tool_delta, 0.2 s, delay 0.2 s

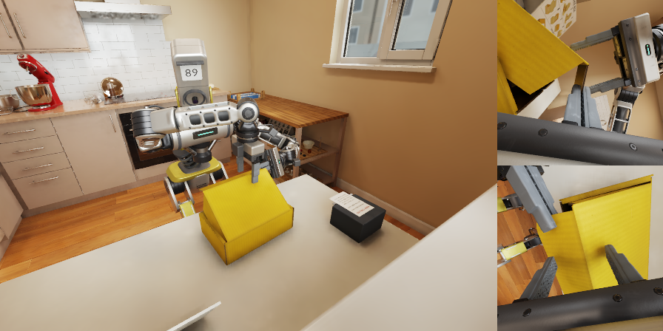R -16 354 637, -4 100 4, 57 6 -82, 72. L 15 373 694, -66 -12 -74, -25 -89 37, 2. Base. Camera 1309, -2 45 89, 100 3 0

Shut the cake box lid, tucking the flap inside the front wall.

R499501506500500500503 L500502495502499494520 B500500500
